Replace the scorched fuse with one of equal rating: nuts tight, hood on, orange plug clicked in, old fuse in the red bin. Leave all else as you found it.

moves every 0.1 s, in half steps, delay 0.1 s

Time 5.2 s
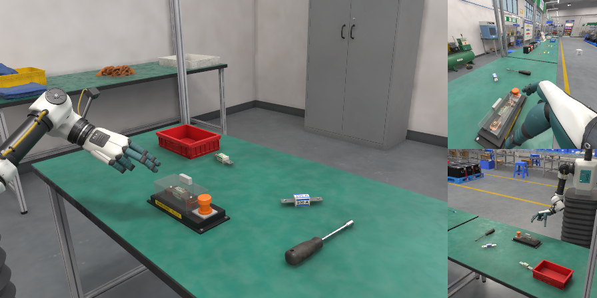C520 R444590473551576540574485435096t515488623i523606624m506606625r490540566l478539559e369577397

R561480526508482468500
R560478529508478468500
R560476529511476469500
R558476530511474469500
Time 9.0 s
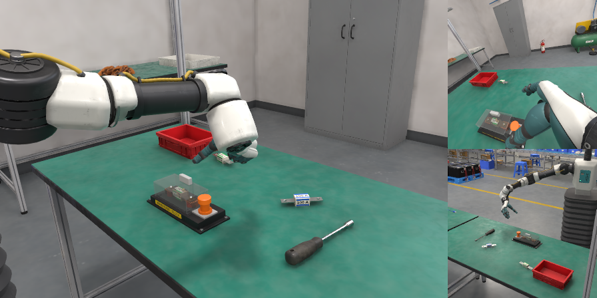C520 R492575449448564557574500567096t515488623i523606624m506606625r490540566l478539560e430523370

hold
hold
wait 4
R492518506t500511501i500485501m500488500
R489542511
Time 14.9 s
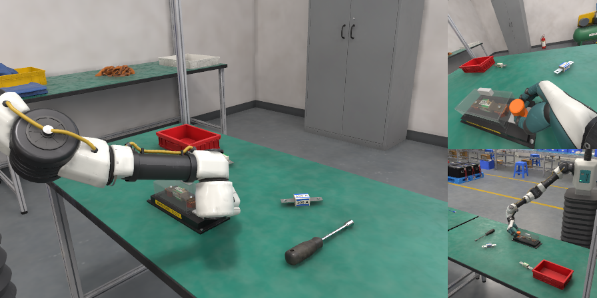C520 R483616461449564557575500567020t515530624i523563625m506567624r491541558l479541552e423549394

Rt503531487i498483494m500487495l500501499
Rr499501499
Rr500502499
R497488497
R497480497
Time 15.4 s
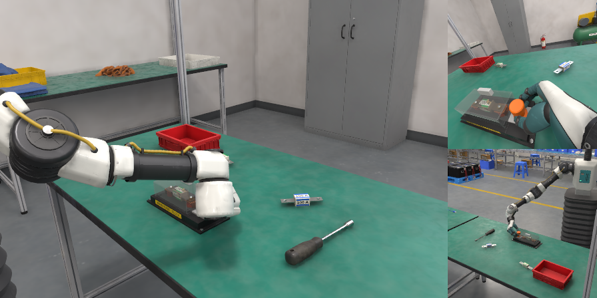C520 R483616461449564557575500567020t515530624i524563625m507567624r490542556l478542551e422549394

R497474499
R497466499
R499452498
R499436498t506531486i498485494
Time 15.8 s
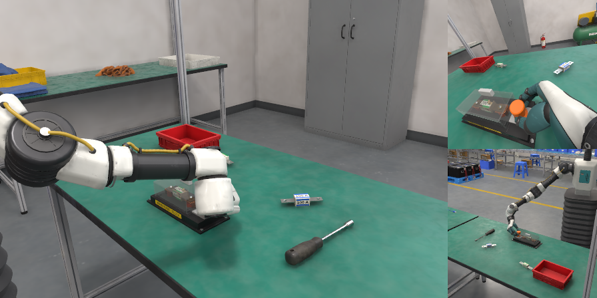C520 R483614461449564557575501567019t513530624i524562625m507567625r490543556l478542551e422549390

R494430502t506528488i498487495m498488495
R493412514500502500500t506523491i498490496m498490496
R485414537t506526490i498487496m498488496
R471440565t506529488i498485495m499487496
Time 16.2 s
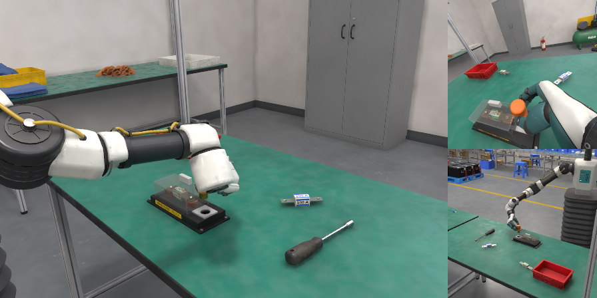C520 R483598462450565557575500566019t514530624i524562625m507567624r490543556l478542551e423543379

R463464587t505531487i498484494m499487495
R461482597
R461492602
R462496601
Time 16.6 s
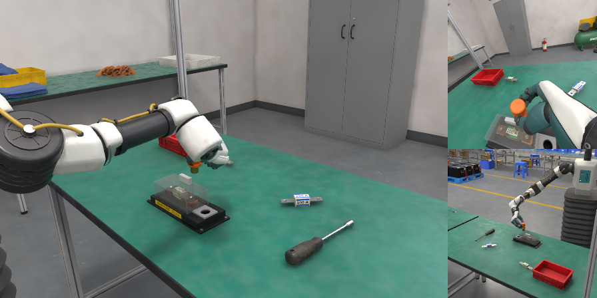C520 R476590479449564557575500566019t515530624i524562625m506567625r490543556l478542551e421548384

R462496599
R459496598
R460500595
R462508594
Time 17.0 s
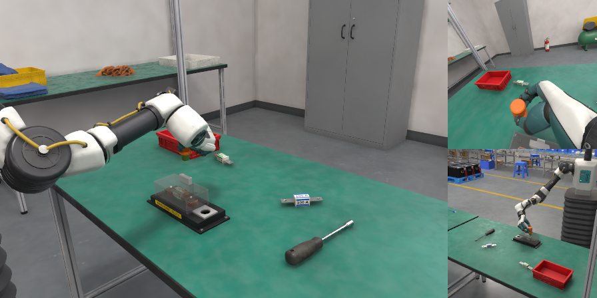C520 R468590501449564557575500566019t514530624i524562625m506567625r490543556l478542551e414558403

R465530582
R473560564
R480576541
R490572522
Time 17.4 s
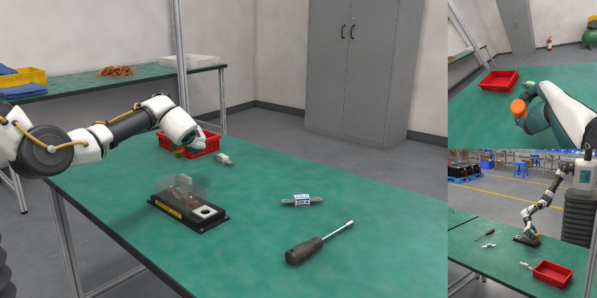C520 R461598519449564557575500566019t514530624i524562625m506567625r490543556l478542551e407561421

R493554509
R495536504
R496524502
R497522499
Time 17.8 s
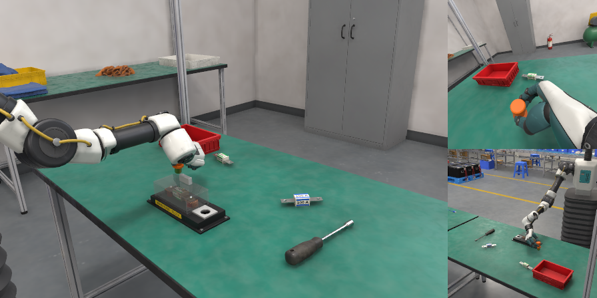C520 R460611523449564557575500566019t514530624i524562625m506567625r490543556l478542551e406560429

R497520499
R497516499t506531486
R497510499
hold
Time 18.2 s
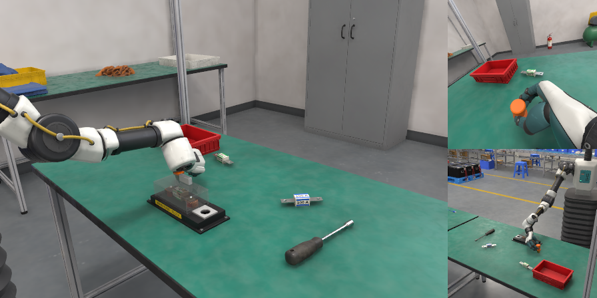C520 R460616523449564557575500566019t515530624i524562625m506567625r490543556l478542551e407558431

R497496499
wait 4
R497496499
hold
R498496501
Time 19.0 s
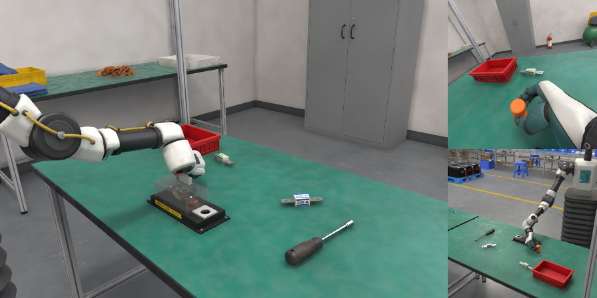C520 R460617522449564557575500566019t515531624i524562625m506567625r490543556l478542551e407557432

hold
hold
Rt505524491i498488496m499490496
Rt502508498i500496499m500497499
